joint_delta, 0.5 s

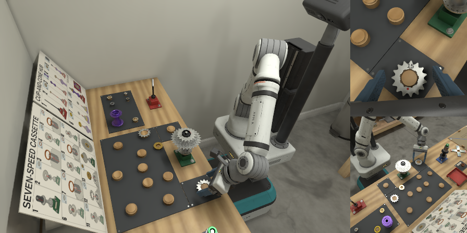R joints -54 22 105 -36 66 -59, 439 312 41, 37 -41 -83, -75 -66 0, 79. Torso joints 320. Camera 721 701 762, -28 -70 -66, -94 35 3

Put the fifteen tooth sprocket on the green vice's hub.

R500509506496487510500
